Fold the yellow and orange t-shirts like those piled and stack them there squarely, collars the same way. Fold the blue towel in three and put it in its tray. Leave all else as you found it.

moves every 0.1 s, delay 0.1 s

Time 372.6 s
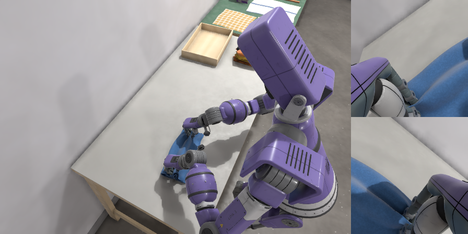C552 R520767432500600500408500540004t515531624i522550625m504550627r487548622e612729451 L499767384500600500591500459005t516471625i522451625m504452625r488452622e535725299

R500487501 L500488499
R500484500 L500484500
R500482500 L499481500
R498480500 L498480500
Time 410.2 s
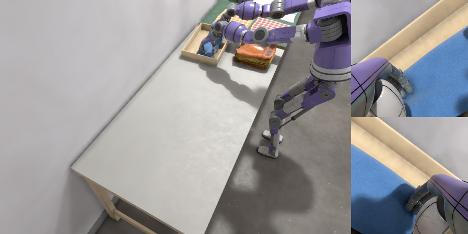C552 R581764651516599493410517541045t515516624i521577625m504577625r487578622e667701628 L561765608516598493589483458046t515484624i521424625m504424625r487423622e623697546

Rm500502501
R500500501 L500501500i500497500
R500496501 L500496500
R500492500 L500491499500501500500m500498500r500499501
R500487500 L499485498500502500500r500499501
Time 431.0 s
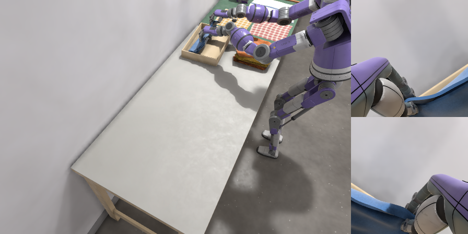C552 R572744658460590518418456537002t516540624i522557626m503556625r487549622e686716634 L551744612460590518581544462000t515460624i522446626m506447625r487452622e624712526

R510511495498500496500 L510511495498500495500
R509511496498500495500 L510511495498500495500r500501500
R509511496498500495500 L509511495498500496500
R509512496498500495500 L508512496498500495500
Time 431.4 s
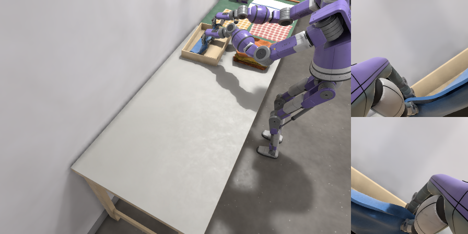C552 R576748656467593516416463539002t516539624i522557626m503556625r487549622e688717634 L555749609467593516584537461000t515461624i522446626m506447625r487453622e625713524

R508513496497500495500 L509513496498500495500
R507512497497500495500 L509512496498500495500
R508513497498500494500 L508513496497500495500
R507513497498500494500 L507512497497500494500
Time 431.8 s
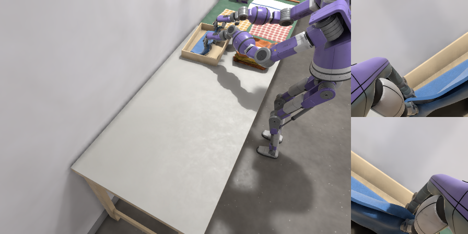C552 R580754654474596512413471540002t516539624i522556626m503556625r487549622e689718634 L559754607474596512587529460000t515461624i522446626m506448624r487453622e626715523

R506513497497500494500 L507513497497500494500
R505514497497500494500 L506514497497500493500
R505514497497500493500 L505515497497500493500
R504513498497500493500 L504513498497500493500
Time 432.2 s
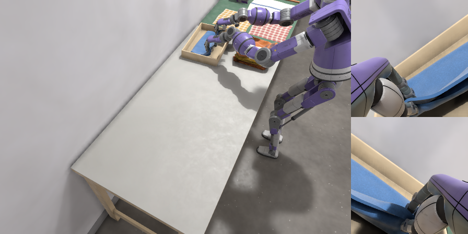C552 R583760653482598508411481541002t516539624i522556626m503556625r487549622e688718634 L562760606483598508589519458000t515461624i522446626m506448624r487453622e627715524

R503512499497500493500 L503511498497500493500
R502509499497500495500 L501508499498500495500
R501506499498500496500 L501506499498500496500
L501503500
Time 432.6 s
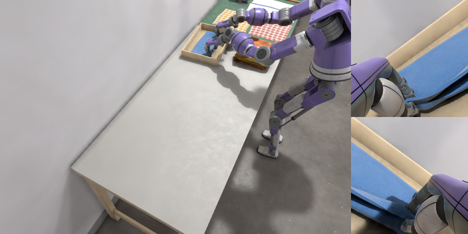C552 R584765652491600504410490542002t516539624i522556626m503555625r487549622e685716633 L564765605491600504590510458000t515461624i522447626m506448624r487453622e626714527

R500501500 L500501500
hold
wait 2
Rt506542476i497472486 Lt506458475m499510494
Rt503529485i498482491m501495496r500506501 Lt504471485i498517491m499503497r500493501
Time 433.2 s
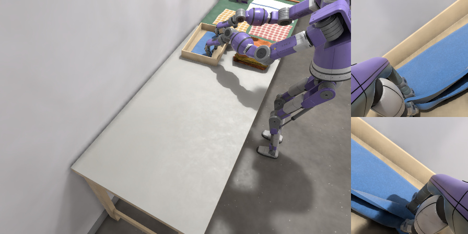C552 R584765652492600504409491541002t516539624i522556626m503555625r487549622e685716633 L564765605492600504590508458000t515461624i522447626m506448624r487453622e626713527

R499499501499500499500t500502498i499503498m501509500r500515501 L499499500500500499500t501498497i499495498m499488500r499483501
R498498501499500498500t499481501i499517499m501515500r499526501 L498498501499500498500t500519500i499481500m500479501r500475500
R498498501499500498500t500478500i499518499m500518500r500519500 Lt500523501i499479499m500479502r500482500
R499498500t500477500i499517500m500514500r501509498 L499498501499500498500t500523501i500481499r501491499
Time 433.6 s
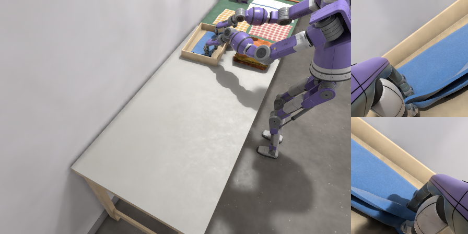C552 R584765652494600503409493542020t515531624i521566625m504567625r487569623e684715633 L563765605494600503590507458020t515469624i521435626m504433625r487433623e626712528

R499498500500500498500t500491500i500506500m500506500r501504498 L499498501t500509500i500493499m500495500r501494499
R498498501499500498500t500499500 L499497501499500499500t500501500i500499500m499500500
R498498501499500498500i500498500 L499498500499500498500t500498500i500502501m500501500
R499498500 L499498501
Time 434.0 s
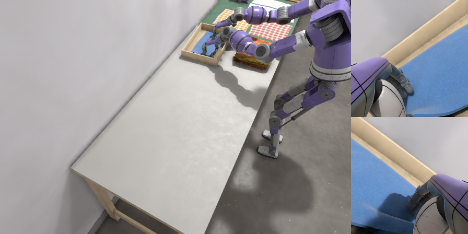C552 R584764652497600501409496542044t515517624i521576625m504576625r488575621e682714633 L563764605496600501591504458044t515483624i521424625m504424625r488425622e625711529

R499498500499500498500 L499498501500500498500t500499500
R499498500 L499498501499500498500
R498497501499500498500 L498498501
L499499500499500498500
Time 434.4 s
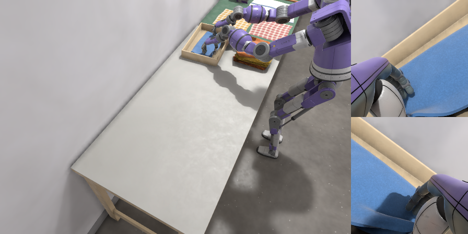C552 R583763652500600500409500542043t515518624i521575625m504576625r488576621e680712633 L562763606499600500591501458042t515482624i521425626m504425625r488424622e624710531

R499498501499500499500 L499498500
R499498500499500498500 L499498501499500499500
hold
hold
